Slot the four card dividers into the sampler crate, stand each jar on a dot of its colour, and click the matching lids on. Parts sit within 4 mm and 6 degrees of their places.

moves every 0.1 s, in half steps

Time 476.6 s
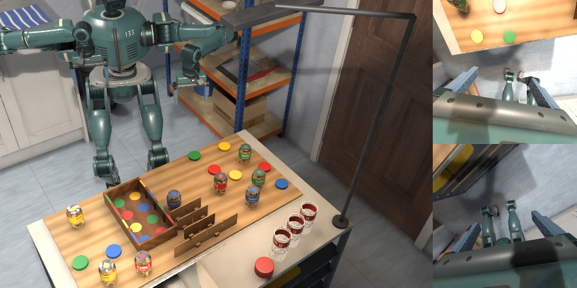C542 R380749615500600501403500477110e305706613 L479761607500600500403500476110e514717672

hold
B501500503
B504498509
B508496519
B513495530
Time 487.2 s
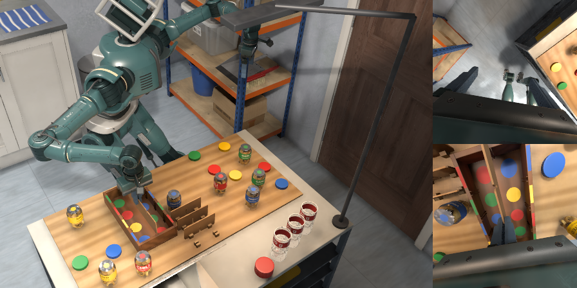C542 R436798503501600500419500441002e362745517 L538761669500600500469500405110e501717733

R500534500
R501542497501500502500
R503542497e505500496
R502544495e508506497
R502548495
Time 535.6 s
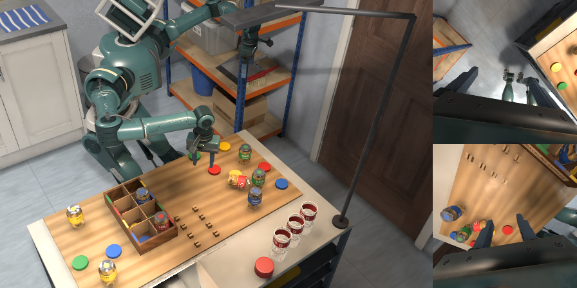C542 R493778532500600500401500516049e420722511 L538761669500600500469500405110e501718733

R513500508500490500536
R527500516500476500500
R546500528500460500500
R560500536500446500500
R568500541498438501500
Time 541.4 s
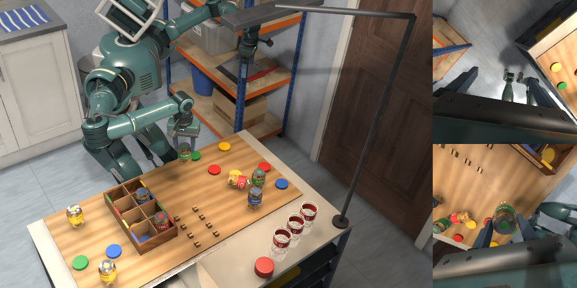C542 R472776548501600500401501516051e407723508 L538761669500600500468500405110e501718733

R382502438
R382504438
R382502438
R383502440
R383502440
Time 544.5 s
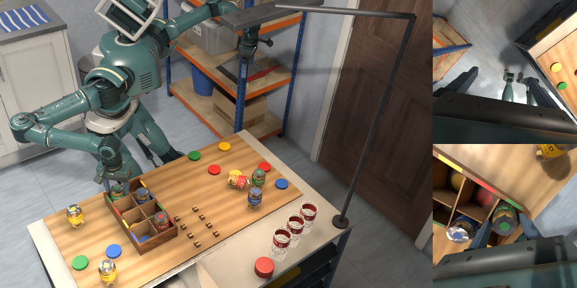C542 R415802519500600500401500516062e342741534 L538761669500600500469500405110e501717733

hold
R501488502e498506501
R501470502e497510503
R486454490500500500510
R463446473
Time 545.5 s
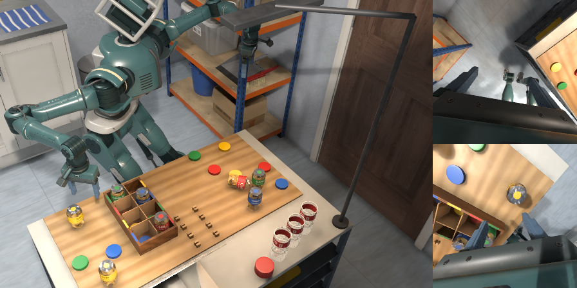C542 R391788500501600500401501516072e333743547 L538761669500600500469500405110e501717733

R425502446e490496519
R450512463e496500508
R476520481
R496520495
hold
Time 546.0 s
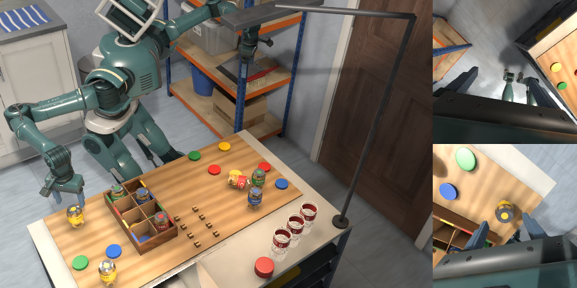C542 R382791494500600500401500516072e332743550 L538761669500600500469500405110e501718732

hold
R500500500
hold
R500510500
R502528499
R503544501
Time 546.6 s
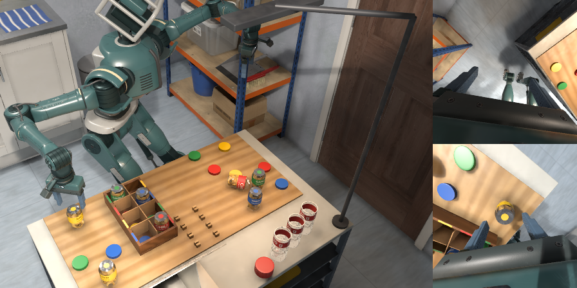C542 R382794494500600500401500516072e332743550 L538761669500600500469500405110e501718732

R502550499e501516502
R500546500
R500536500
R500520500500500500477
hold
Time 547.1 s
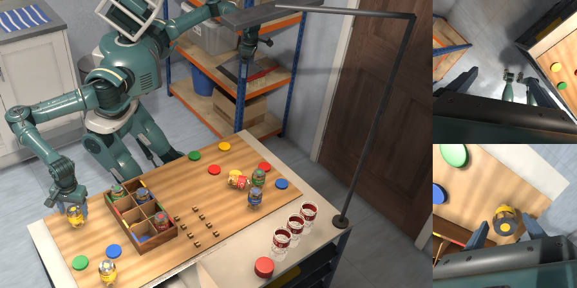C542 R382804494500600500401500516069e332746550 L538761669500600500468500405110e501717733

hold
hold
hold
hold
R500490500
R500470500
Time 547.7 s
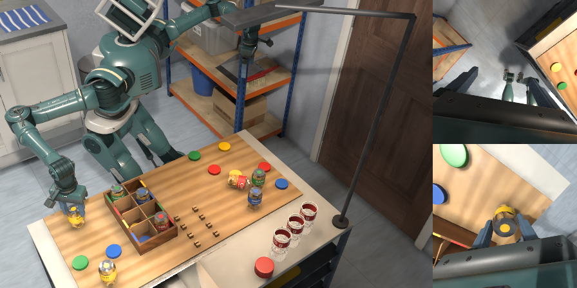C542 R382803494500600500401500516051e332746550 L538761669500600500469500405110e501717733

R501440502e498490501
R501408502e499486498
R516396514e503480490
R544402533e505454483
R575430554e511456477 Le500502500
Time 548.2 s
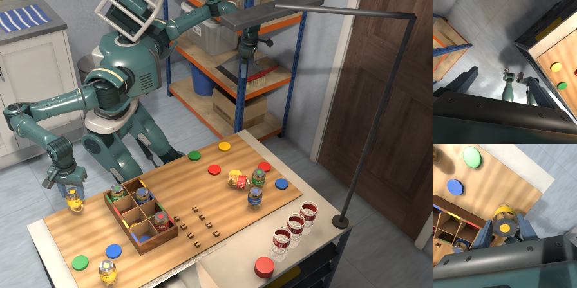C542 R386782497500600500401500516051e332740548 L538761669500600500469500405110e501718733

R595458568
R606478575e527470456
R608484576e536464447
R609486578e548476434
R604486575e564492424
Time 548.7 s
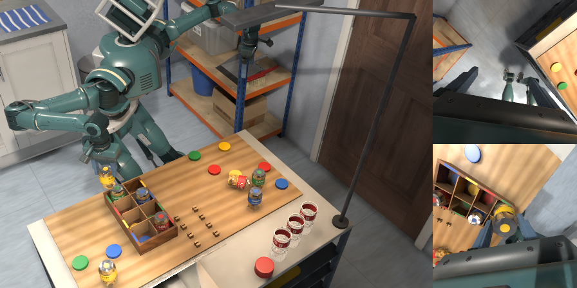C542 R412774516500600499401500516051e341731536 L538761669500600500469500405110e501718732

R592494567e571500426
R575506554e565504438
R551518535e547504460
R525526516e522500484
R506522504e502498499
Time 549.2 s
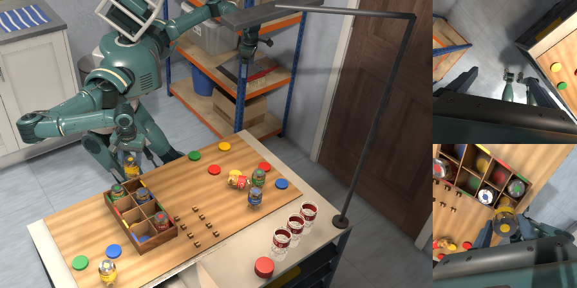C542 R429776528500600500401500516051e355731522 L538761669500600500468500405110e501718732

R500514500e499500503
hold
hold
hold
R499516498
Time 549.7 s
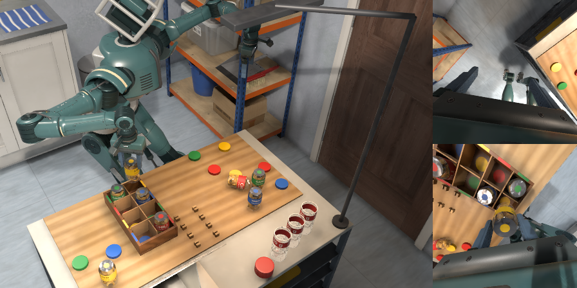C542 R429778528500600500401500516051e354731522 L538761669500600500469500405110e501718732

R499534498
R499556498
R502568499
R502574499
R502568499
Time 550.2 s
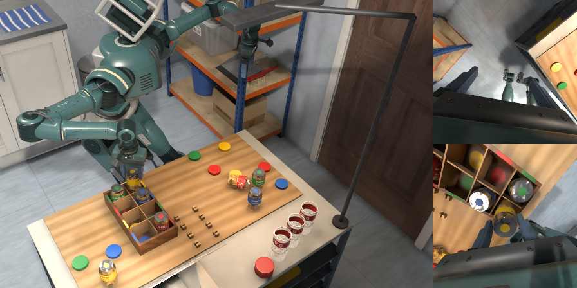C542 R429793528500600500401500516051e354730523 L538761669500600500469500405110e501718732

R500552500
R500536500
R500522500
R500518500
hold
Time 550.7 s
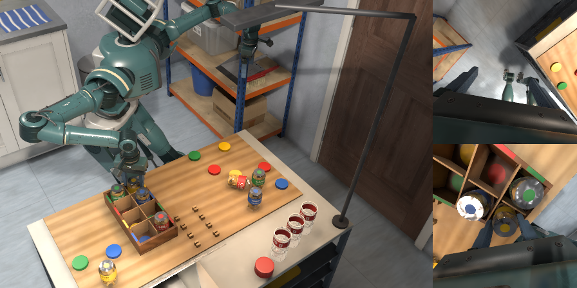C542 R429802528500600500401500516051e356729521 L538761669500600500469500405110e501718732

hold
hold
R500502500500500500511
hold
hold
R500502500
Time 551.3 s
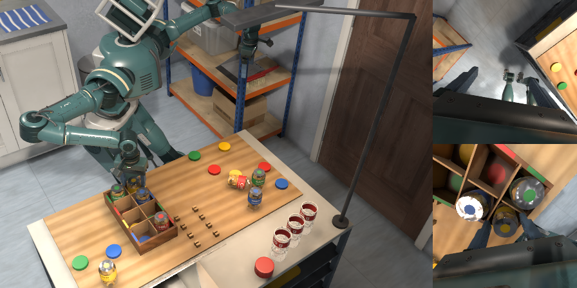C542 R429803528500600500401500516062e356729521 L538761669500600500469500405110e501718732

R500492500e496506501
R500474500e493508505
R499456485499500498510
R496444459500502500500
R493450426500504500500
